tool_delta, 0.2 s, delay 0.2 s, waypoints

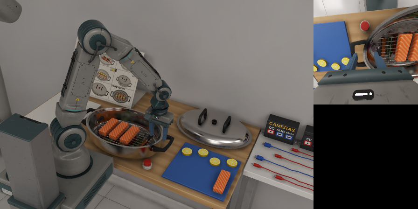R 43 950 1178, 0 100 0, -89 0 46, 50. Base. Camera 1067, 2 56 83, 100 -4 0

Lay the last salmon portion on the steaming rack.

R511391500500500499504 B500500500
